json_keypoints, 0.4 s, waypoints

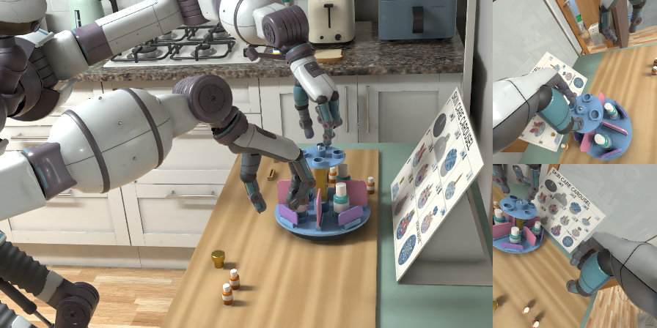R 788 -281 222, 0 1 -100, 95 31 0, 37, tips 21 29 153, 34 87 154, 9 87 154. L 846 19 224, 3 -2 -100, -70 71 -3, 24, tips 21 -25 153, 23 -86 155, 9 -54 91. Base. Camera 963 -1377 821, -18 89 -42, 98 16 -8
{"right": {"points": [787.7, -281.5, 341.5, 760.6, -289.8, 221.4, 815.1, -271.9, 221.6], "thumb": [21.3, 29.1, 153.4], "index": [33.9, 86.6, 154.5], "middle": [9.1, 87.0, 154.2]}, "left": {"points": [842.0, 20.9, 344.2, 830.1, 34.5, 223.5, 861.2, 3.2, 225.0], "thumb": [21.4, -25.4, 153.1], "index": [22.7, -85.9, 155.1], "middle": [8.9, -54.1, 91.3]}, "base": [0.0, 0.0, 0.000]}

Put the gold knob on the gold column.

{"right": {"points": [671.8, -206.5, 262.5, 644.9, -215.5, 142.5, 699.1, -196.6, 142.6], "thumb": [21.5, 28.8, 153.4], "index": [33.9, 86.6, 154.4], "middle": [9.0, 86.3, 154.1]}, "left": {"points": [824.8, 166.5, 389.3, 813.8, 179.5, 268.9, 841.4, 151.3, 269.8], "thumb": [21.3, -30.1, 153.1], "index": [22.4, -86.3, 155.1], "middle": [8.9, -54.1, 93.3]}, "base": [0.0, 0.1, 0.000]}
